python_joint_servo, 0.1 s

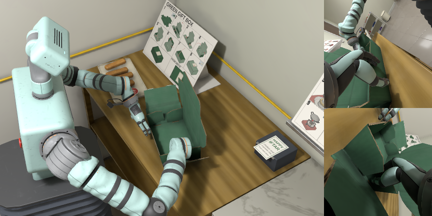R joints 48 43 -54 99 74 -55 -20, 502 -73 30, 38 -2 -93, 10 100 2, 0, tips 13 33 104, 17 43 105, 4 43 104. L joints 21 43 -32 127 74 -73 -7, 376 97 57, 25 -8 -96, -20 97 -14, 52, tips 13 -7 104, 18 -72 105, 3 -72 106. Torso joints 269. Base. Camera 65 -1131 1372, 22 69 -69, 95 -32 -2
right.servo_j([0.835, 0.742, -0.937, 1.729, 1.291, -0.958, -0.355])
right.gripper.move(0.000)
right.move_thumb(0.013, 0.033, 0.104)
right.move_index(0.017, 0.043, 0.105)
right.move_middle(0.004, 0.043, 0.104)
left.servo_j([0.363, 0.749, -0.563, 2.214, 1.286, -1.268, -0.122])
left.gripper.move(0.052)
left.move_thumb(0.013, -0.007, 0.104)
left.move_index(0.018, -0.072, 0.105)
left.move_middle(0.003, -0.072, 0.106)
torso.move(0.269)
base.move(0.000, 0.000, 0.000)

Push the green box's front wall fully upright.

right.servo_j([0.775, 0.739, -0.922, 1.780, 1.110, -0.908, -0.341])
right.move_thumb(0.022, 0.056, 0.093)
right.move_index(0.016, 0.029, 0.098)
right.move_middle(0.004, 0.040, 0.103)
left.servo_j([0.405, 0.741, -0.564, 2.166, 1.310, -1.265, -0.135])
left.move_thumb(0.013, -0.006, 0.104)
left.move_middle(0.003, -0.073, 0.105)
